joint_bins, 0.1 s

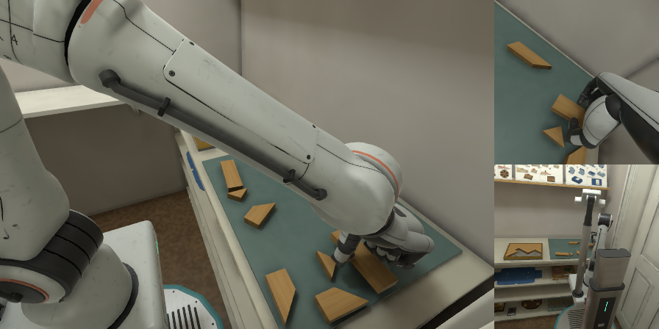R joints 25 5 118 27 31 -60, 590 -162 890, 0 0 -100, 100 1 0, 20, tips 24 37 155, 24 96 156, 9 62 97, -14 58 86, -30 57 78. Torso joints 404. Base. Camera 272 -312 1326, 31 73 -61, 92 -39 0

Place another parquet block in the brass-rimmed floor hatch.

128 128 128 128 128 128 11 128 129 128 128 127 128 128 129 127 128 128 128 128 128 128 128 128 128 128
